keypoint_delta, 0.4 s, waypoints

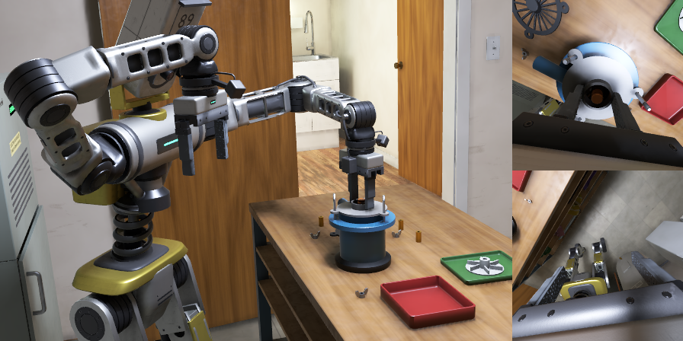R -108 274 1146, 0 100 0, -44 0 -90, 110. L 222 479 1488, 0 100 0, 49 0 -87, 49. Base. Camera 1497, -2 25 97, 100 6 0

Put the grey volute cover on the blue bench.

R500500500 L500476500495501509505501492 B500500500
